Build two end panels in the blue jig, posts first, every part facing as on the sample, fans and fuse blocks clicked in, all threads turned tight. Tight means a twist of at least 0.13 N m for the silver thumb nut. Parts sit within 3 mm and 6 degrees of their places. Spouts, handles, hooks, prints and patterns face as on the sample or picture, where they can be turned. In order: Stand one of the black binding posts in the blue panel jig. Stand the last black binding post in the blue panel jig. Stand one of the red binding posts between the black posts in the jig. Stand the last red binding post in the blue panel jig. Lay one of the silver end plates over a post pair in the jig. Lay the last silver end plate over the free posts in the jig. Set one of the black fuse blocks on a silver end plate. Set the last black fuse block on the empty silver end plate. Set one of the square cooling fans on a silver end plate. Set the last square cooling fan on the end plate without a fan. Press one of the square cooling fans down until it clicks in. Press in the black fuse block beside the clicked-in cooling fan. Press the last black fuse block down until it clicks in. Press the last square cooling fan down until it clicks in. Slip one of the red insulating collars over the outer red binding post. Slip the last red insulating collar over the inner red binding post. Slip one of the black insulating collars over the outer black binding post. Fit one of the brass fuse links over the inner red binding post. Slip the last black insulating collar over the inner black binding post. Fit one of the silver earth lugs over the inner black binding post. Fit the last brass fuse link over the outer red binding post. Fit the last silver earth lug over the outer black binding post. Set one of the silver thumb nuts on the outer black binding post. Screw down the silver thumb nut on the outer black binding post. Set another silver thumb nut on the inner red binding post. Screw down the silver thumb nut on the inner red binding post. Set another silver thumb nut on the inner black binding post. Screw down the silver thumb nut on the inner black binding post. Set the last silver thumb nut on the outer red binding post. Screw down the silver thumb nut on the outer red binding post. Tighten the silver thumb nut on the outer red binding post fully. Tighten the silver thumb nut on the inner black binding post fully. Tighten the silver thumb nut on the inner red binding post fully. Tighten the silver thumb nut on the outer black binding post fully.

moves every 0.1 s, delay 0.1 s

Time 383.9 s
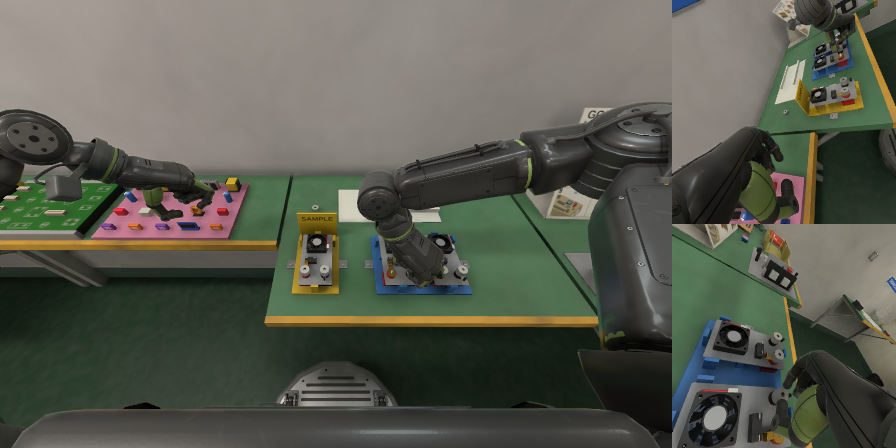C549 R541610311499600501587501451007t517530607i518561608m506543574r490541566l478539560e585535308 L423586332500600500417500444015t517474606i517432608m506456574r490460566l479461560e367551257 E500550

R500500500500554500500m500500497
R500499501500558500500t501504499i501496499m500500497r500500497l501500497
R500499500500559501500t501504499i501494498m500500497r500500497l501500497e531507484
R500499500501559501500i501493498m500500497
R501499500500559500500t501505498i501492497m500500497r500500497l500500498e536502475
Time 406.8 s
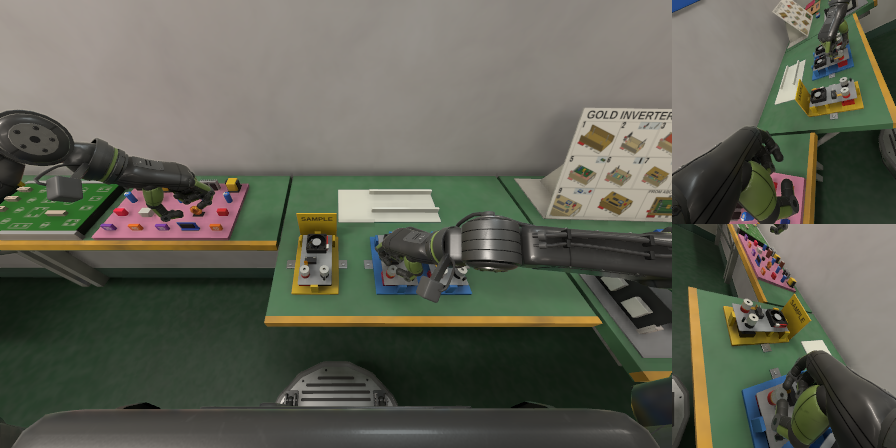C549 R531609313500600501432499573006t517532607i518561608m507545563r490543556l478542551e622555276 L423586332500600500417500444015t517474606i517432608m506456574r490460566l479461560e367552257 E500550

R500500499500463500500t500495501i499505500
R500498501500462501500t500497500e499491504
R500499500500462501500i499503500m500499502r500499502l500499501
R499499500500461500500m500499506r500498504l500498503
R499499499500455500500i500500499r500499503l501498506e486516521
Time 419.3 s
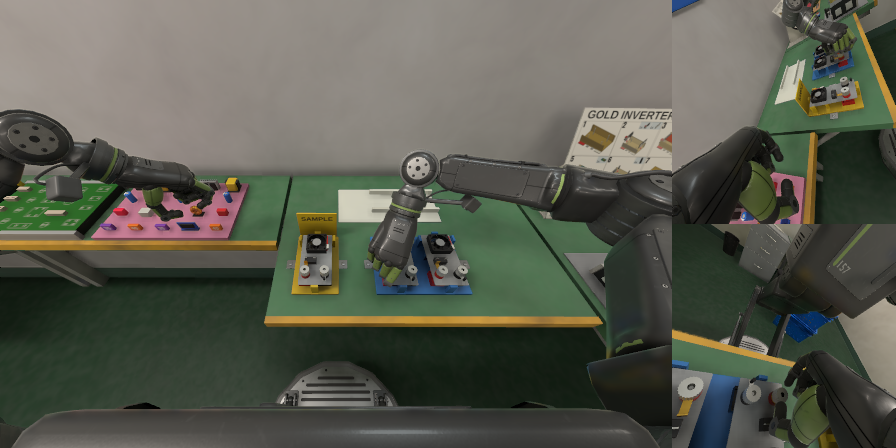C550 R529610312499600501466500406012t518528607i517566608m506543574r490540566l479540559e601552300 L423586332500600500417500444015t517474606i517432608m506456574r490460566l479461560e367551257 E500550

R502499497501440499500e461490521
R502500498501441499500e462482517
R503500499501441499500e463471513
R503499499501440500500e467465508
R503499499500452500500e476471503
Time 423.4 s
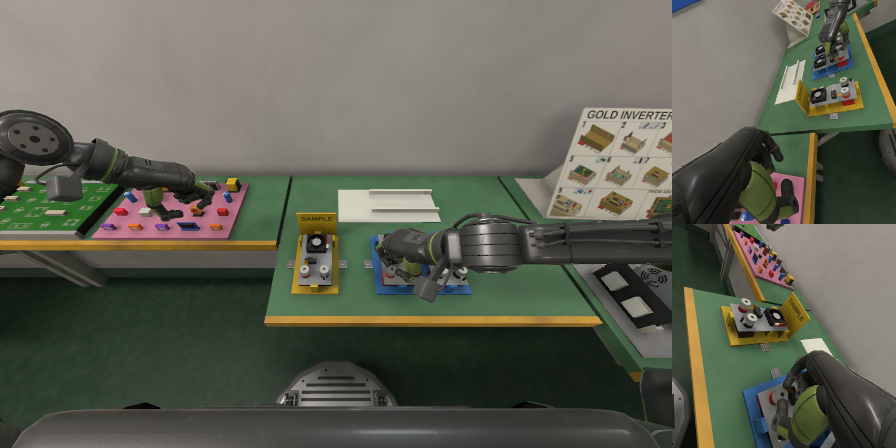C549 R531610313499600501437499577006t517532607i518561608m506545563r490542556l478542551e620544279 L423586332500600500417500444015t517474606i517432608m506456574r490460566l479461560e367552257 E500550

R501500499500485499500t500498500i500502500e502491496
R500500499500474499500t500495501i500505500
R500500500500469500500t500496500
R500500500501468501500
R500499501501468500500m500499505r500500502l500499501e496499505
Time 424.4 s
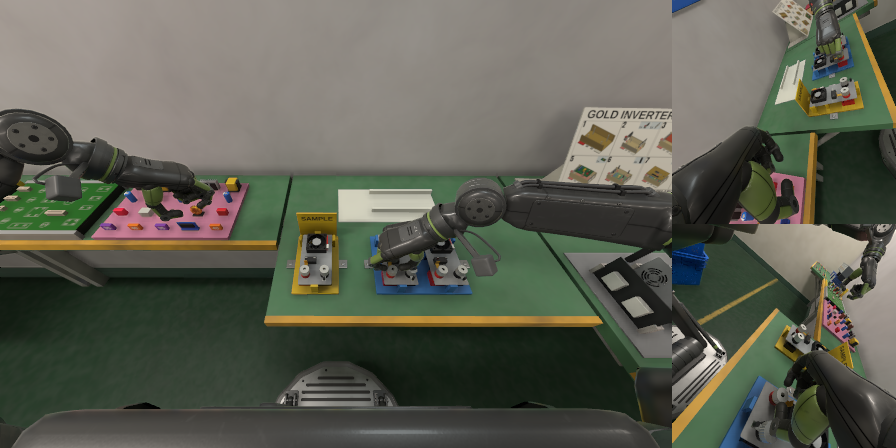C549 R530610313501600501400501495012t517527607i518566608m506542571r490541561l478540556e618547282 L423586332500600500417500444015t517474606i517432608m506456574r490460566l479461560e367551257 E500550

R499499499500443501500r500500502l501500502
R499500498501441500500r500500502e461502538
R499500498501440499500r500500502l500500502
R500499498501440499500e457495532
R501499497500440499500r500500501l500500501e458492527
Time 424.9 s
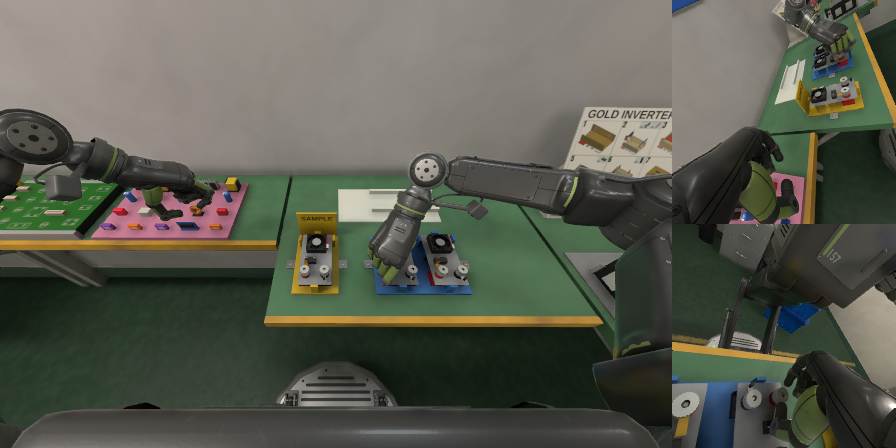C550 R530610312499600501454501411013t517527607i518566608m506543574r490541564l478540558e601552299 L423586332500600500417500444015t517474606i517432608m506456574r490460566l479461560e367551257 E500550

R502499498500441499500r500499501
R502500498501441499500e461484518
R502500498501441500500e464467513
R503499499501440500500e467460508
R503499499500450499500e475473504
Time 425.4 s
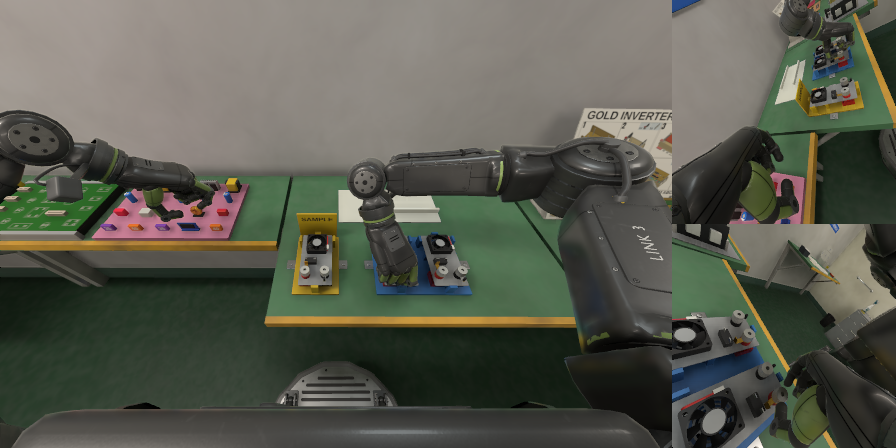C550 R530610311499600501559502419013t517527607i518566608m506543574r490540566l478540559e581544310 L423586332500600500417500444015t517474606i517432608m506456574r490460566l479461560e367552256 E500550

R502498499500473499500
R502500499500492500500
hold
hold
R500499499500501500500t500505500i500495500
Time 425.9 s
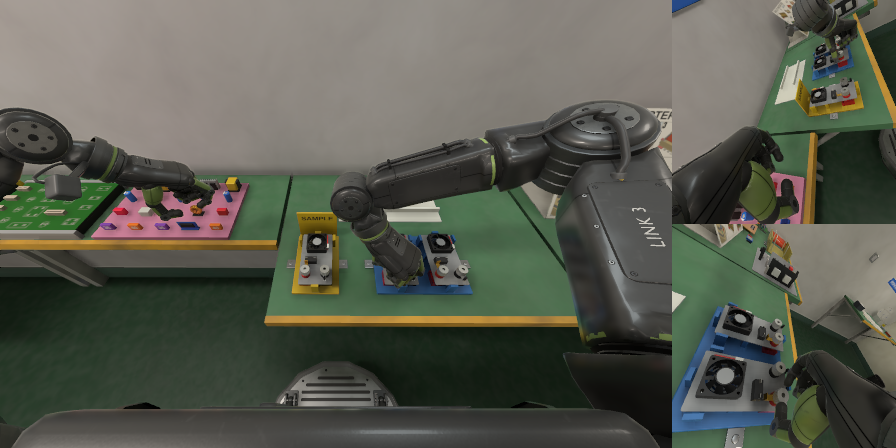C549 R530610311499600501589501455013t517527607i518566608m506543574r490540566l478540559e575537312 L423585332500600500417500444015t517474606i517432608m506456574r490460566l479461560e367551257 E500550

R500499499500502500500
R500499499500502500500i500495500
R501499499500506500500t501502500i501494500
R500500499500523500500t501499499i501497498
R500500499500542501500t501502498i501496497m500500498r500500498l501500499e513505497
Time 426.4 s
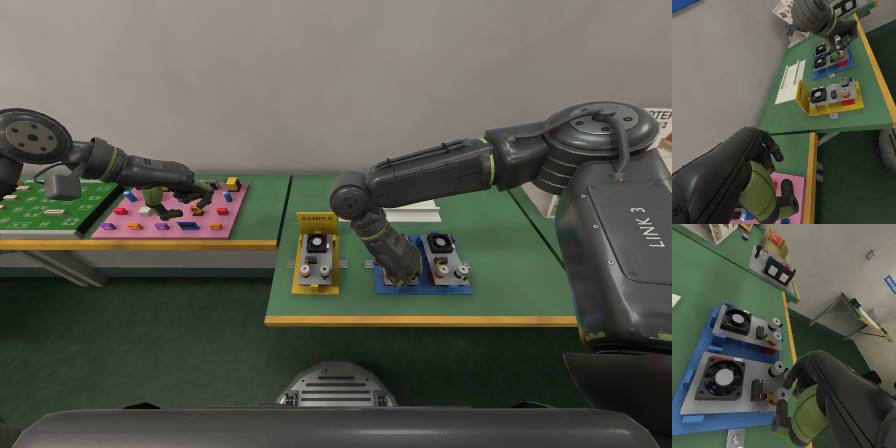C549 R530609311500600501585501447007t517531607i518561609m506543574r490540566l478540559e576538312 L423585332500600500417500444015t517474606i517432608m506456574r490460566l479461560e367551257 E500550

R500500500500552501500m500500497r500500497l501500498
R500500501500554500500t500505498i500496499m500500497e527505491
R500500501500554500500i500495499m500500497r500500497l500500498
R501500500500553501500t501505498i501494498m500500497r500500497l500500498e535503484
R501500500500553501500m500500497l500500498
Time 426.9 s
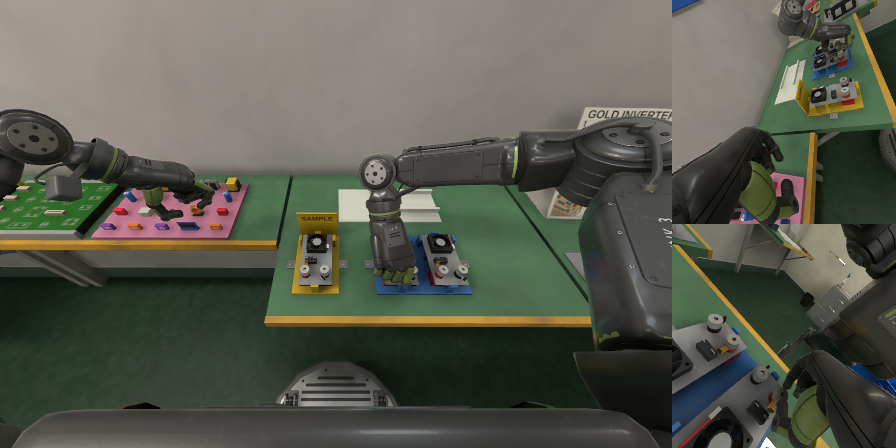C549 R530610311500600501515501401006t517531607i518561608m506543571r490540563l479540557e586540308 L423586332500600500417500444015t517474606i517432608m506456574r490460566l479461560e367551257 E500550

R501500500500553500500t501506497i501493497m500500497r500500497l501501498e538501477
R501500500500554500500e538497473
R502500500501554501500m500500497r500501497l501501498
R502500500501553501500e537496466
R502500499500552501500m500500497r500501498l500500498
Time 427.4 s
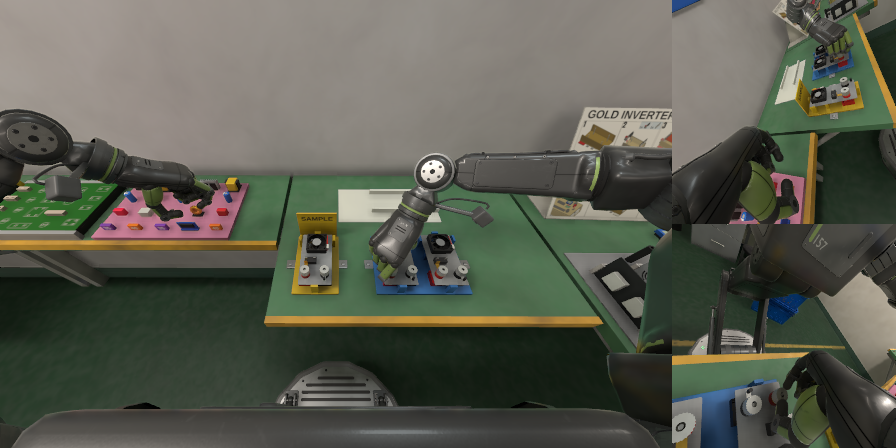C549 R530610313500600501419501441006t517531607i518561608m506544566r490540559l479541553e610539291 L423586332500600500417500444015t517474606i517432608m506456574r490460566l479461560e367551257 E500550

R502500499500547501500e523488471
R502500499500542500500
R502500499500538500500m500501499r500501499l500501499
R501500499500532500500
R501500498500528500500e503492493
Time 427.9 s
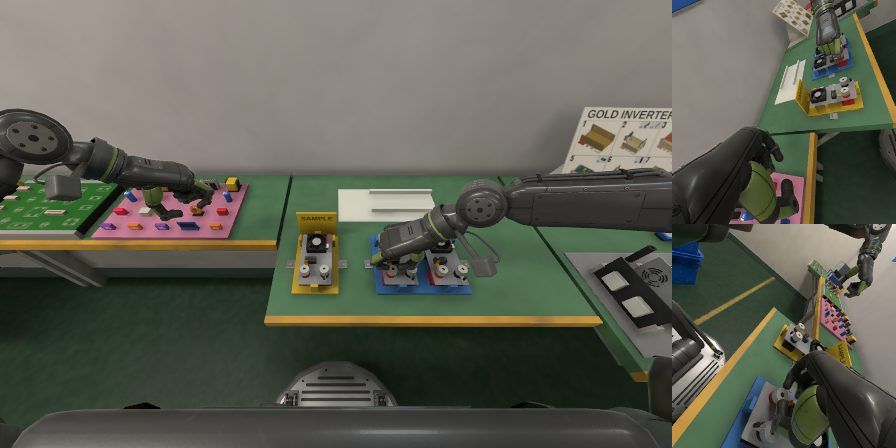C549 R530610313500600501401500512006t517531607i518561608m506544563r490541557l478541552e617533281 L423586332500600500417500444015t517474606i517432608m506456574r490460566l479461560e367552257 E500550

R500500498500527500500r500501499e508508493
R500500498500529500500e511524494
R501500498500532500500e510533496
R501500499500535500500e505535502
R501500500500526500500
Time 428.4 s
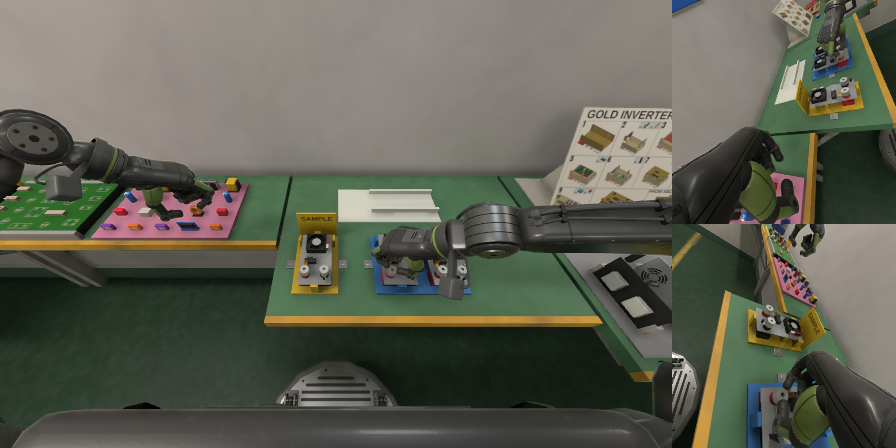C549 R530610313500600501421499561007t516531607i518561608m506544563r490542556l478542551e620539278 L423586332500600500417500444015t517474606i517432608m506456574r490460566l479461560e367552257 E500550

R500499500500512500500
R500499499
Rt502505497i501494497
Rt502504498i501495498
R501500499500499500500t501502499i500498499
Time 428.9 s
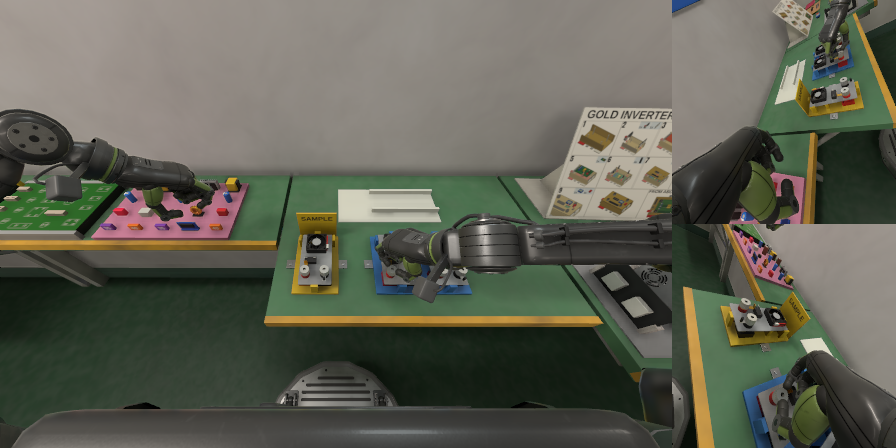C549 R531610313499600501437499578007t516531607i518561608m506544563r490542556l478542551e620544279 L423586332500600500417500444015t517474606i517432608m506456574r490460566l479461560e367551257 E500550

R501500499500497500500t500499500i500501500
R501500499500488499500t500497500i500503500
R500500499500476499500t499495501i499504500
R500500500500469500500t499497500e501488496
R500499500500467501500t500499500i500503500m500500502r500499501l500499501
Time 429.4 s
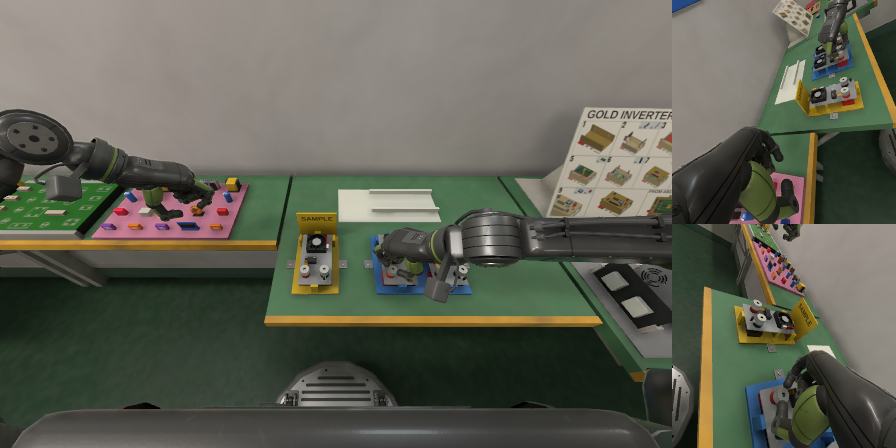C549 R531610312500600501424500565011t516529607i518564608m506544563r490542556l478542551e621543277 L423586332500600500417500444015t517474606i517432608m506456574r490460566l479461560e367552257 E500550

R500499501501468500500m500499506r500497503l500500503
R499499500501468500500t501500500i500501500m500498507r500498506l500499504e497506507
R499499499500468500500m500499507l501497504e497518509
R499499499500463500500m500500505r500500503l501498504e493528514
R500499499500454500500m500501504r500500502l501499504
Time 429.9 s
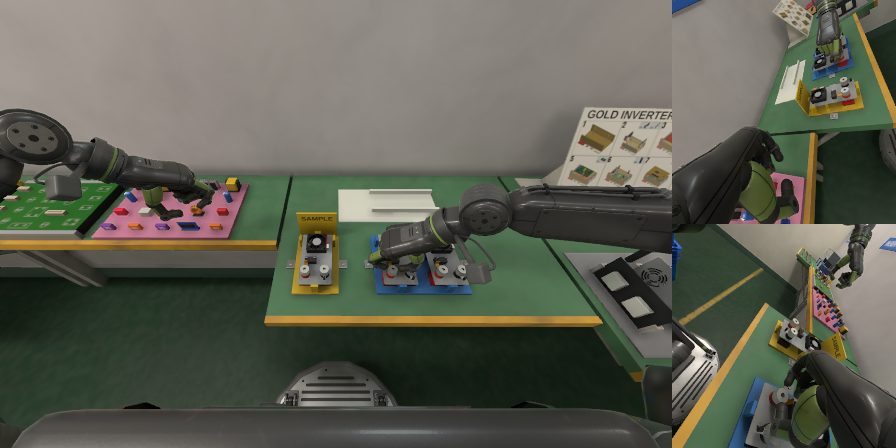C549 R530610313500600501401500511012t516527607i517567608m506543570r490540561l478540555e619543280 L423586332500600500417500444015t517474606i517432608m506456574r490460566l479461560e367552257 E500550

R500500498500447500500t501501499r500500502
R499499498500443501500r500500502
R499499498500441500500r500500502l500500501
R499499498500441500500r500500502e458501536
R500499497501441500500e457495532
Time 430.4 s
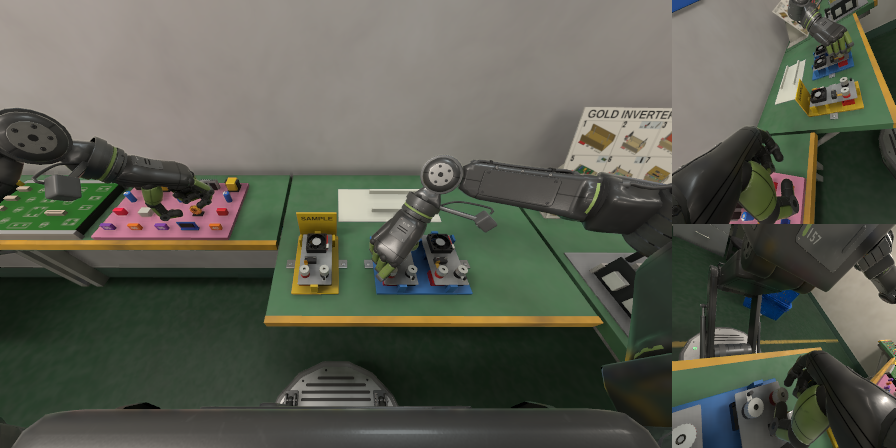C549 R530610312499600501435500424012t517528606i517567608m506544574r490540564l479539559e606551296 L423586332500600500417500444015t517474606i517432608m506456574r490460566l479461560e367551257 E500550

R501499497501441499500e458492527
R502499498501440499500e458491523
R502500498501440499500e462486518
R502500498501441499500e464471513
R503499499501441499500e468469509
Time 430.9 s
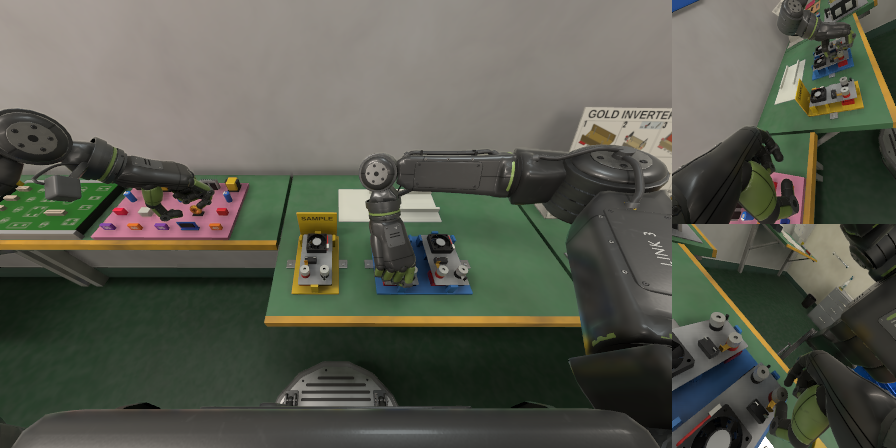C550 R530610311499600501538501407012t517528606i517567608m506544574r490540566l479539559e585547309 L423586332500600500417500444015t517474606i517432608m506456574r490460566l479461560e367551256 E500550

R503499499500448499500e475477505
R502499499499470500500
hold
hold
hold
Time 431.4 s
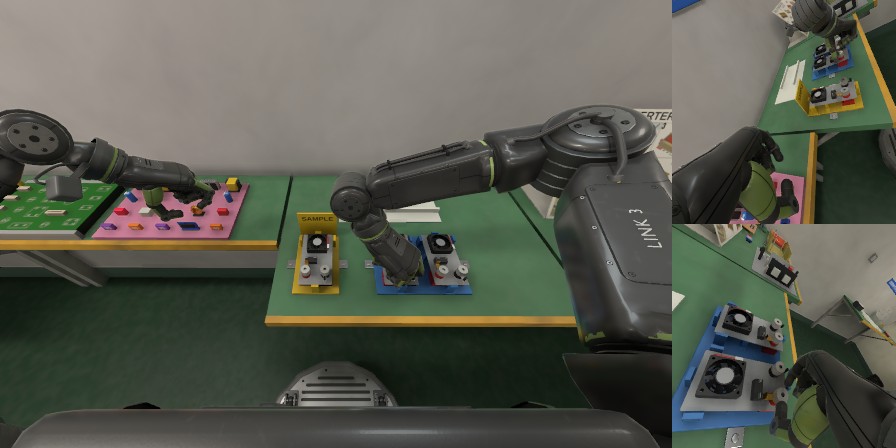C549 R530610311499600501589501455012t517528606i517567608m506544574r490540566l479539559e575538312 L423586332500600500417500444015t517474606i517432608m506456574r490460566l479461560e367551257 E500550

R500500498501501500500t500504501i501494500
hold
R501499499500502500500t500504500
R501499500500506500500i500494500
R500500500500523500500t500499499i500498499e505503499
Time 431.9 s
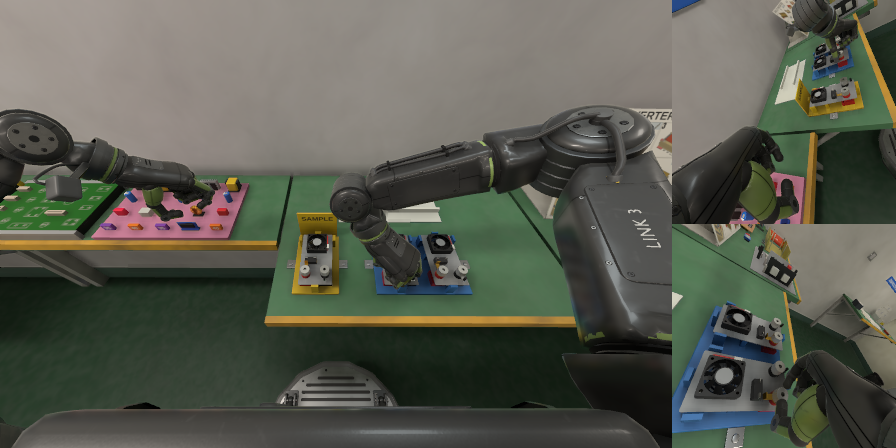C549 R530610311499600501588501453007t517531607i518562609m506544574r490540566l479539559e575538312 L423586332500600500417500444015t517474606i517432608m506456574r490460566l479461560e367551257 E500550

R500500499500542501500t501501498i501496497m500500498r500501498l500500498
R500500500500552501500m500500497r500500497e521506494
R500499501500553500500t501505498i501495498m500500497l501500497
R500499501500553500500m500500497r500500497e530503488
R501499500500553501500t500505498i501493498m500500497r500500497l501501498
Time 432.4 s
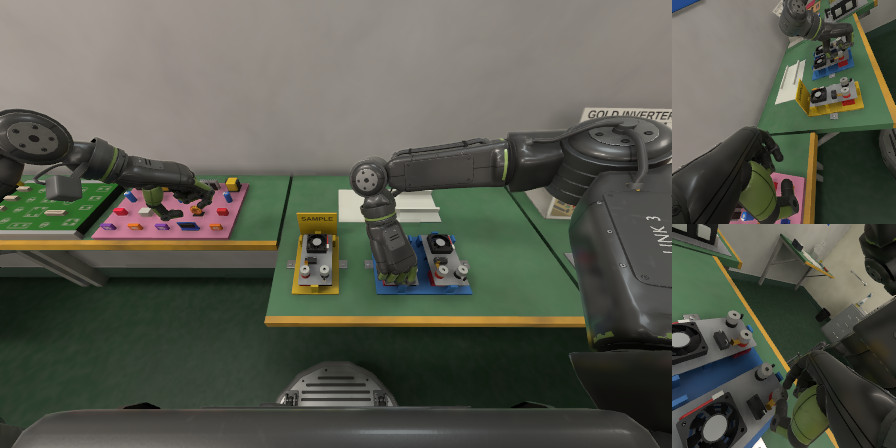C549 R530610311500600501535501406006t518531606i518561608m506544571r490540563l479539557e583540309 L423586332500600500417500444015t517474606i517432608m506456574r490460566l479461560e367551257 E500550

R501499500500553501500t500506498i501492497m500500497l500500498e538502480
R501500500500553501500t500506497i501492496m500500497r500500497l500500498
R502500500500553500500e538498473
R502500500500554500500m500500497r500501497l500501498
R502500500500553501500e534495468
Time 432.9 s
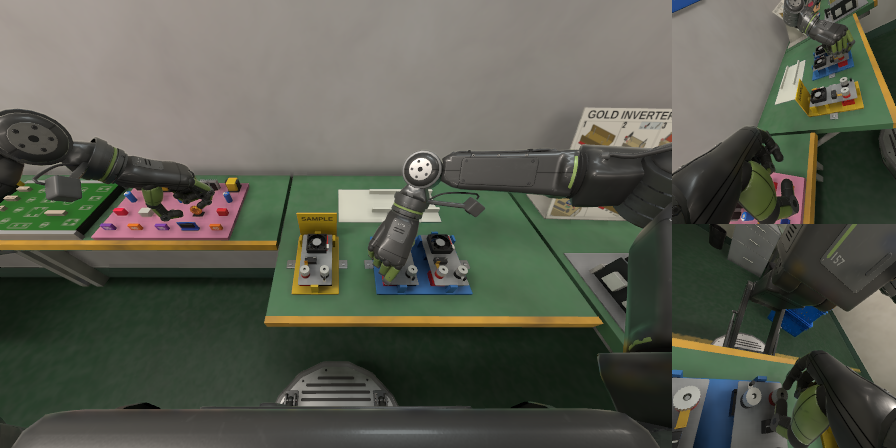C549 R530610312500600501441501420006t518531607i518561609m507544567r491540559l479539554e602541298 L423586332500600500417500444015t517474606i517432608m506456574r490460566l479461560e367551257 E500550

R502500500501552501500
R502499499501547501500m500501498r499501499l500501498
R502500499501542500500e516486477
R502500499500537500500
R501500498500532500500r500501499l500501499
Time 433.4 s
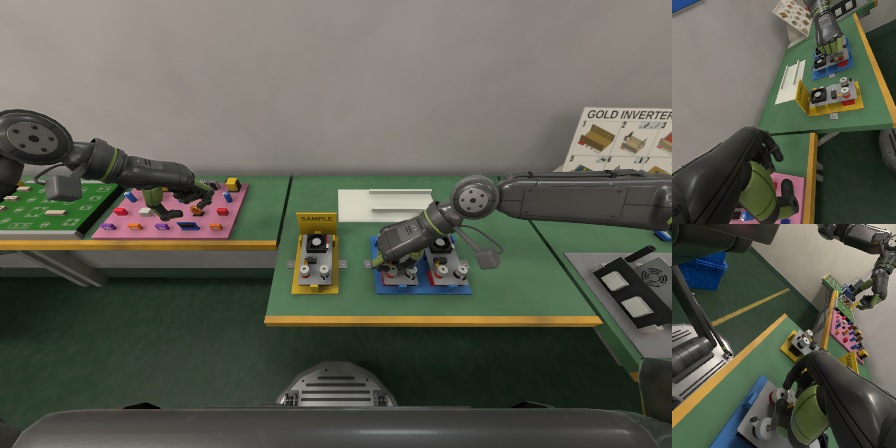C549 R530610313500600501400500504007t518531607i518561608m507545563r490542557l478541551e617535282 L423586332500600500417500444015t517474606i517432608m506456574r490460566l479461560e367552257 E500550

R501500497500529501500e503492491
R501499497500528501500e507509491
R500500497500530500500e511525493
R500500498500533500500e508534497
R501500498500535500500e503535502
